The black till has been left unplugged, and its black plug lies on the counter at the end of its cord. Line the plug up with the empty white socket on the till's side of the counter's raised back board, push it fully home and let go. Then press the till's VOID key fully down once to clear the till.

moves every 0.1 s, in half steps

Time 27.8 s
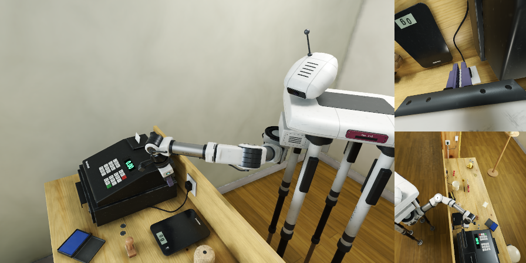C529 R479692466523597513456498590006e554635443

R449458480484510534500e509506492
R444462485484510534500e503510493
R439466492484508534500e498504498
R434474499486510533500e492512500
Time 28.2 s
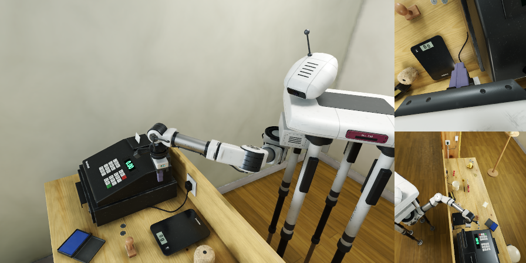C529 R467684462499600501462499593000e555636441

R427478504487510535500e486514503
R420484510489510535500
R416488517489512535500
R411492522489512535500
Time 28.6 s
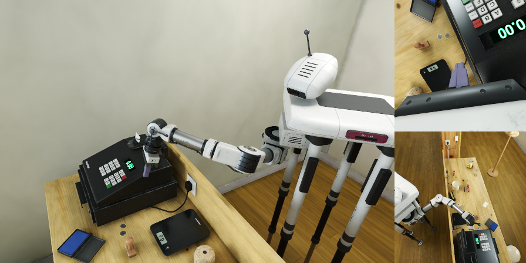C529 R451680463475596493470499595000e551638443

R411494522489510535500
R419494522490510533500
R432496518493508528500
R450496514494506520500
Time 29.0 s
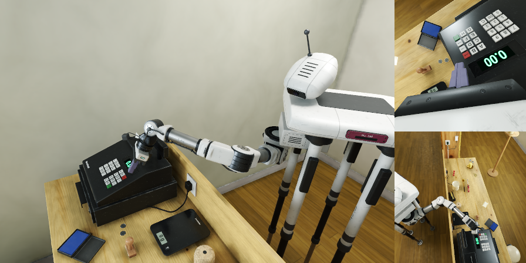C529 R434679468453588489476500597000e547640446

R467498509496504513500
R483500505498504509500
R494500499
R498500500
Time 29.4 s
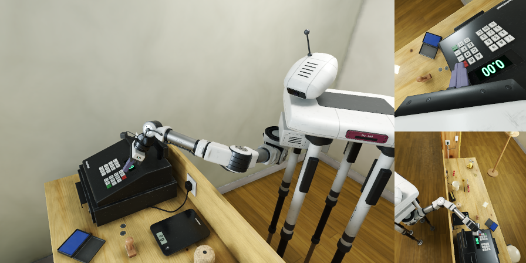C529 R430679469447584488479500598000e545641447

hold
hold
hold
R494514499
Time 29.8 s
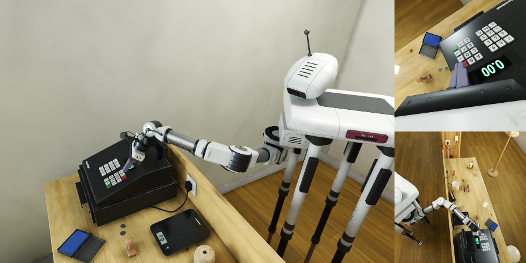C529 R430679469447584488479500598000e545641447

R485528499
R482538500500498500500
R484536499500498502500
R490528502
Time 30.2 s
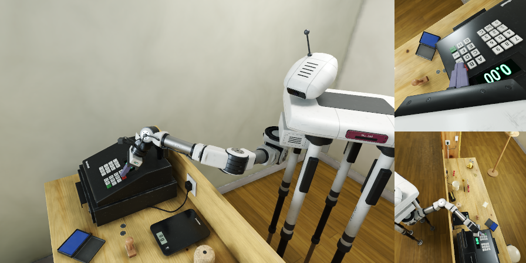C529 R426687469447584488478500597000e543645448

R498522502
R503518504
R504516501
R504520501
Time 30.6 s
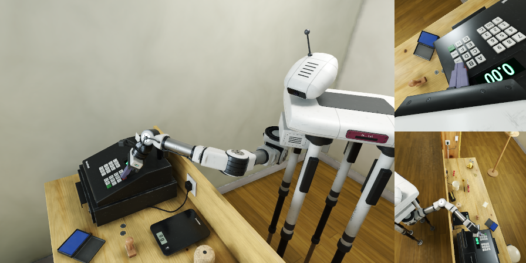C529 R427689469446583488478500597000e543646447

R505524503
R505526503
hold
hold
hold
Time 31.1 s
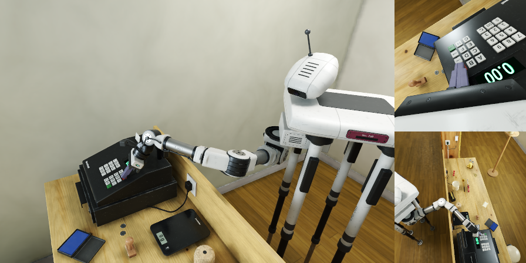C529 R427689469445582488478500597000e544646446

R498512500
R498496498
R495474497
R499448494502500498540
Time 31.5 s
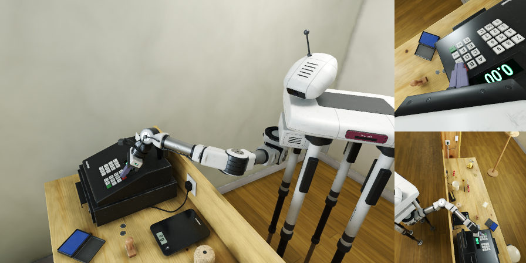C529 R426686469447584488478500597000e543645447

R507422493500500498540
R516412489500500498540
R522412489500500500540e515470501
R524422489500500500540e511488496
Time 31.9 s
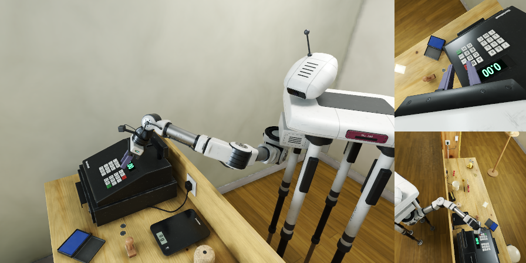C529 R430668466447584488478500598036e545639449

R519442492500500500540e505494497
R511462494500500500536
R505480495
R502490498
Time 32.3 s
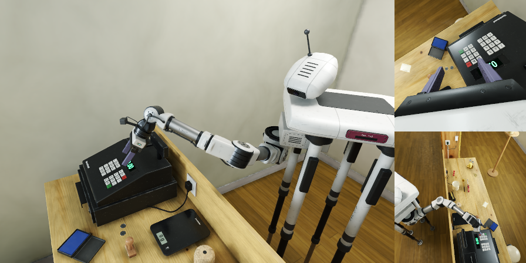C529 R432661465447584488478500598080e546637449

hold
hold
hold
hold
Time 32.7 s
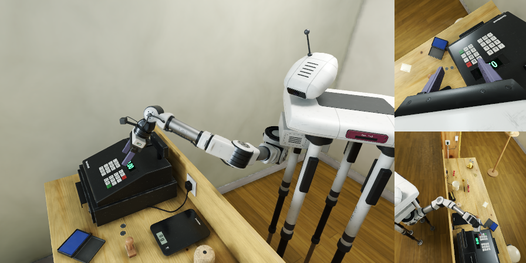C529 R432661465447584488478500598080e546637449

hold
hold
hold
hold
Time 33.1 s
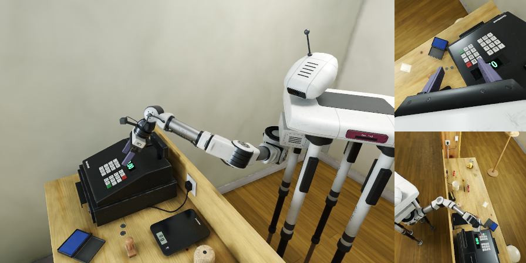C529 R432661465447584488478500598080e546637449

done
